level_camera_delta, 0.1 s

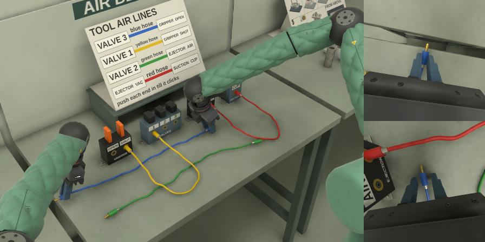R 95 1022 1212, 24 95 19, 61 0 -79, 30. L -363 1000 873, -25 95 -19, -59 0 80, 12. Base. Camera 1038, 0 63 77, 100 1 0

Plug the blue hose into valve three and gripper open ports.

R499501501500500500470 L500501500500500500488 B500500500
